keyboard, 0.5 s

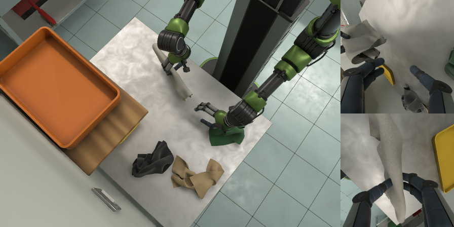R 2 1175 545, -24 96 -14, -85 -28 -44, 12, tips 0 -16 144, 12 12 145, -12 14 146. L 129 1243 363, -71 59 39, 31 75 -58, 54, tips 0 36 146, 12 -35 147, -12 -35 147. Base. Camera 2141, 0 96 28, 100 0 0

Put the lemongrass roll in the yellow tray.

R> a36 r4 w7 e19 l3 x12 L> d21 r20 s34 i4 q17 l7
